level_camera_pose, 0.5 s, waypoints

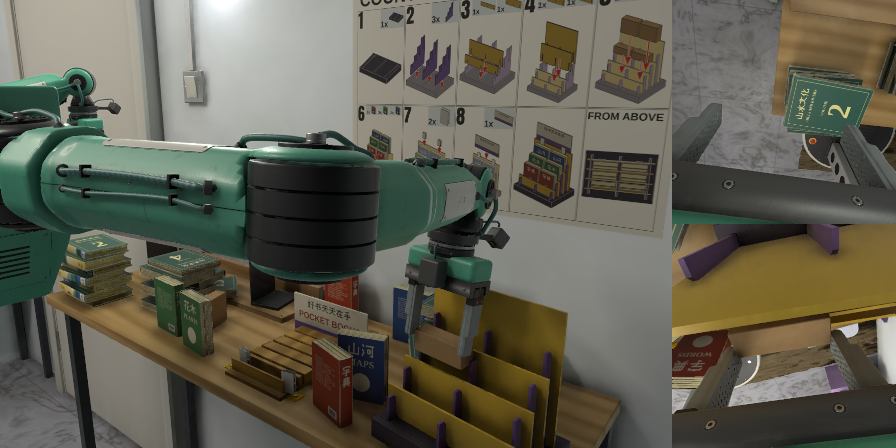R 142 338 716, -13 99 -9, 67 1 -74, 81. L -637 187 1415, 1 100 1, 73 0 -69, 110. Base. Camera 1283, 0 24 97, 100 1 0
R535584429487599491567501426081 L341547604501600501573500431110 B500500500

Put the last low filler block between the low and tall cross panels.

R536589430488599491567501426076 L341547604500600500573500431110
